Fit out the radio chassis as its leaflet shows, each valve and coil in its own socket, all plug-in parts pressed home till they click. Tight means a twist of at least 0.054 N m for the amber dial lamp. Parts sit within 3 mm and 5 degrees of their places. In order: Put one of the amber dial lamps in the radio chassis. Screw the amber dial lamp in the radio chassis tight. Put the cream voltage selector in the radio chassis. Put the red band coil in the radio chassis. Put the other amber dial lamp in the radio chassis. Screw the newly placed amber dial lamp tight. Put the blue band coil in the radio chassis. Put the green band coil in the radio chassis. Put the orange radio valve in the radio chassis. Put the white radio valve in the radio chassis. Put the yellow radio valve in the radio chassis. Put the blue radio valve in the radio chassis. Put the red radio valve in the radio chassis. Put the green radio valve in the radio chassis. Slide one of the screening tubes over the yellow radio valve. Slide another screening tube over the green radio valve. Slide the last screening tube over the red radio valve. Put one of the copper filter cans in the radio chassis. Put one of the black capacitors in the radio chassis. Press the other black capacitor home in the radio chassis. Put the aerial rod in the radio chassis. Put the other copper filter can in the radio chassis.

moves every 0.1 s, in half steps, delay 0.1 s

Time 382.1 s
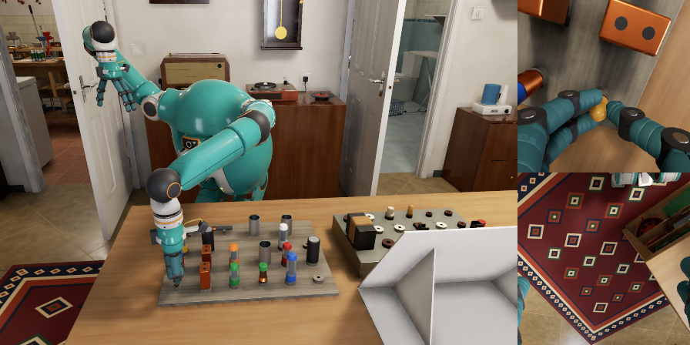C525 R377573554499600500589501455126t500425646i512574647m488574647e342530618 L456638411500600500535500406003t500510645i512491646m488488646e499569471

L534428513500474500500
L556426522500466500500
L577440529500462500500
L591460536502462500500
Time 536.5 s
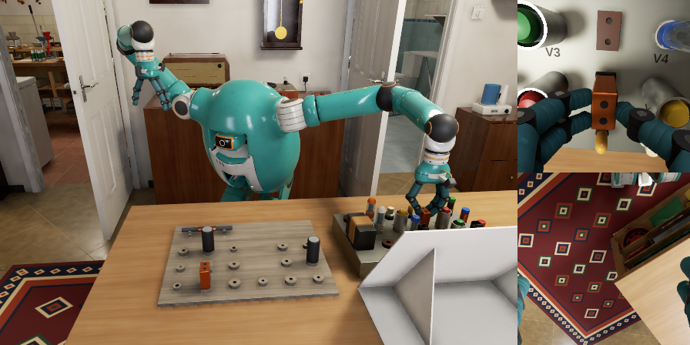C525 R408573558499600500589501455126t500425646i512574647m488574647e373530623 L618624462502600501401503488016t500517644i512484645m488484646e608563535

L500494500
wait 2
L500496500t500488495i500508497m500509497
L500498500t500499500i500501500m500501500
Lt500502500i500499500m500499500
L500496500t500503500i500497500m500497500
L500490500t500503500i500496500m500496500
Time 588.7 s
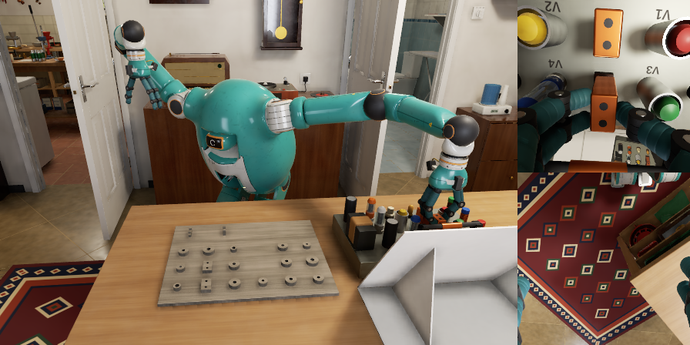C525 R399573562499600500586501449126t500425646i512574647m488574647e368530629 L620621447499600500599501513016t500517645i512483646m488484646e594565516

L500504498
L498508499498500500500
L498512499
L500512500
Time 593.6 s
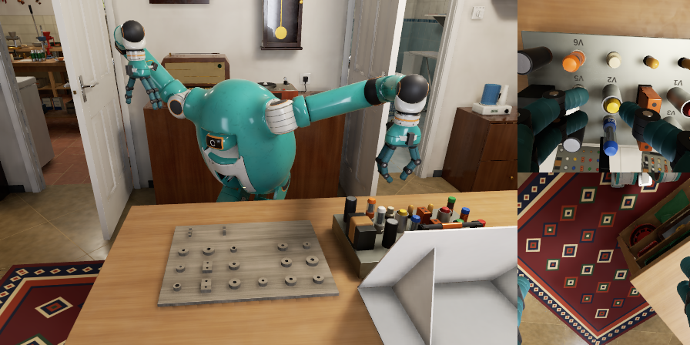C525 R399573563499600500586501449126t500425646i512574647m488574647e368530629 L597602471499600500599501511026t500522645i512479646m488479647e600560543

done
